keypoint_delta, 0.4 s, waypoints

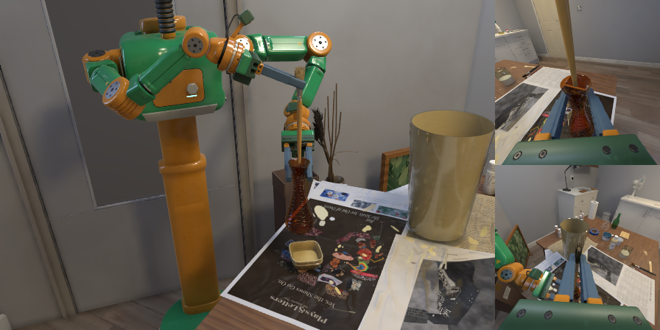R 93 243 884, 90 44 7, 9 -1 -100, 8. L 91 460 875, -8 35 -93, -100 0 8, 37. Camera 673, -3 44 90, 100 6 0

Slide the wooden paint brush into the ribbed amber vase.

R500549500501500493499500509 L500500500515499499486499501
